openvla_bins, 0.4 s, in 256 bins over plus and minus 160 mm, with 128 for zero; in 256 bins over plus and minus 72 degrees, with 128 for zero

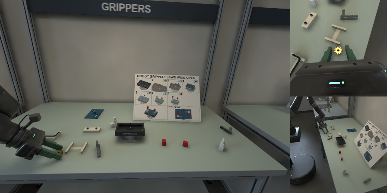R -340 217 512, 59 58 56, 49 29 -82, 44. Base. Camera 396, 4 -95 -32

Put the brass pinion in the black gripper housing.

128 127 128 128 128 128 87 128 128 128
